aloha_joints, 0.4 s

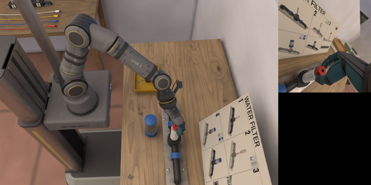R joints -22 16 -39 115 -34 33 77, 465 -169 179, -1 0 -100, 43 -90 -1, 34, tips 13 16 105, 17 63 106, 3 63 105. Torso joints 562. Base. Camera 364 -583 1053, -4 55 -83, 100 -2 -6
[-0.389, 0.280, -0.676, 2.003, -0.596, 0.579, 1.338, 0.42, 0.013, 0.016, 0.105, 0.017, 0.063, 0.106, 0.003, 0.063, 0.105, 0.562, 0.000, 0.000, 0.000]

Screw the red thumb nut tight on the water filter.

[0.138, 0.140, -0.275, 2.118, -0.052, 0.247, 0.133, 0.42, 0.013, 0.015, 0.104, 0.017, 0.062, 0.106, 0.003, 0.062, 0.105, 0.562, 0.000, 0.000, 0.000]
